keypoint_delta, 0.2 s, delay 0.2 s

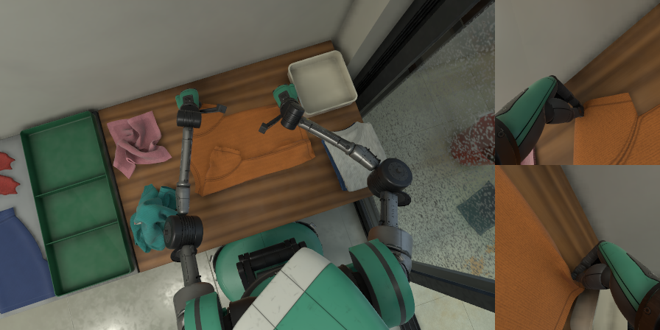R 142 1151 422, 32 94 13, -42 2 91, 0, tips 7 49 122, 18 42 122, 6 45 64, -10 43 56, -22 42 51. L -180 1148 404, 1 100 1, 23 1 -97, 0, tips 13 -42 125, 17 -51 125, 6 -45 63, -10 -43 56, -22 -42 51. Base. Camera 1164, 0 99 17, 100 0 0

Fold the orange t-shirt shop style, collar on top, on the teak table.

R500492498502500497498501505t509511497i502493496m500499499r500500500l500500500 L500493498500500499500500499t503480493i503517493m500501501r500500500l500500500 B500500500
